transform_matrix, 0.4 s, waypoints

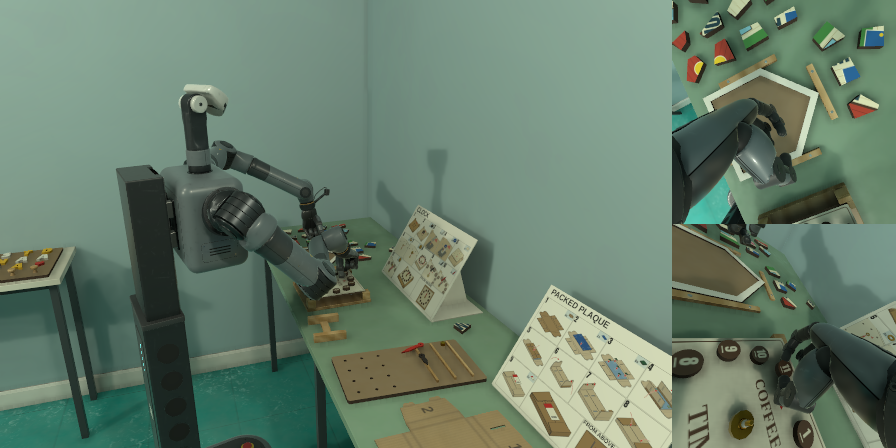R 577 120 44, 3 3 -100, 83 56 5, 10, tips 16 28 107, 26 64 109, 6 45 63, -14 42 56. L 601 355 107, 8 -70 -71, -8 -71 70, 14, tips 17 -25 107, 26 -68 109, 6 -44 74, -13 -40 67. Base. Camera -291 -1381 830, 46 83 -32, 87 -49 -2
right matrix: -0.557 0.830 0.035 0.577 0.831 0.556 0.032 0.120 0.007 0.046 -0.999 0.044; gripper: 0.010; thumb: 0.016 0.028 0.107; index: 0.026 0.064 0.109; middle: 0.006 0.045 0.063; ring: -0.014 0.042 0.056
left matrix: 0.993 -0.084 0.077 0.601 -0.005 -0.710 -0.704 0.355 0.114 0.699 -0.705 0.107; gripper: 0.014; thumb: 0.017 -0.025 0.107; index: 0.026 -0.068 0.109; middle: 0.006 -0.044 0.074; ring: -0.013 -0.040 0.067
base: 0.000 0.000 0.000

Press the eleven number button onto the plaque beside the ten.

right matrix: -0.557 0.830 0.035 0.577 0.831 0.556 0.032 0.120 0.007 0.047 -0.999 0.040; gripper: 0.000; thumb: 0.018 0.037 0.104; index: 0.025 0.055 0.105; ring: -0.013 0.042 0.056
left matrix: 0.993 -0.084 0.078 0.601 -0.005 -0.710 -0.704 0.355 0.114 0.699 -0.706 0.107; thumb: 0.018 -0.025 0.107; index: 0.026 -0.067 0.109
